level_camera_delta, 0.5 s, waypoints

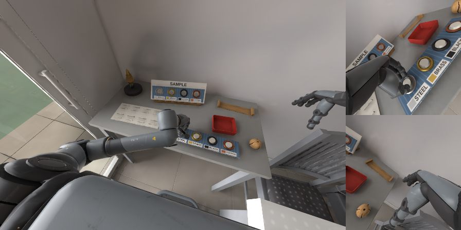R 509 343 285, -1 100 -1, 29 1 96, 96, tips 17 -13 122, 29 106 123, 6 107 124, -18 107 121. L 51 543 334, -1 100 -1, -56 -1 -83, 24, tips 17 -28 123, 25 -68 124, 6 -69 124, -13 -40 66. Base. Camera 595, 0 78 63, 100 0 0

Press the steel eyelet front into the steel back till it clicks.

R500500500t500500501i500500500m500500500r500500500 L498507499500500500508t500506501i500497500m500498501r500500501 B500500500
